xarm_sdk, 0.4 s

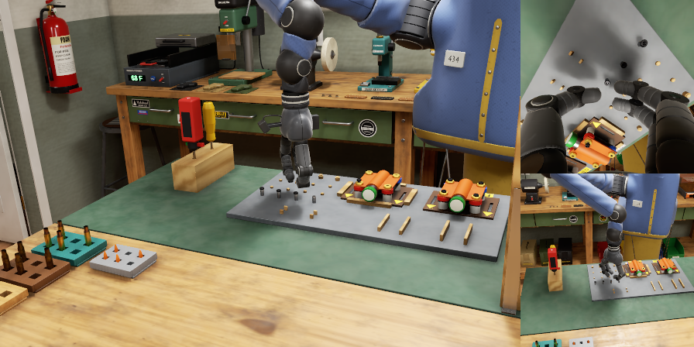R 696 -94 54, 0 0 -100, -50 -87 0, 18, tips 0 -21 159, 15 19 160, -15 19 160. Camera 1516 794 515, -59 -74 -34, -77 64 -6
arm.set_servo_cartesian([696.1, -94.4, 54.3, -180.0, 0.1, -30.1])
arm.set_gripper_position(98)
arm.move_thumb(0.0, -20.8, 158.9)
arm.move_index(15.2, 19.3, 160.3)
arm.move_middle(-15.2, 19.2, 160.4)

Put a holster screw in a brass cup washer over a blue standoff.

arm.set_servo_cartesian([696.0, -94.2, 42.6, -180.0, 0.0, -29.9])
arm.set_gripper_position(95)
arm.move_thumb(0.0, -20.7, 158.9)
arm.move_index(15.2, 18.8, 160.3)
arm.move_middle(-15.2, 18.6, 160.0)
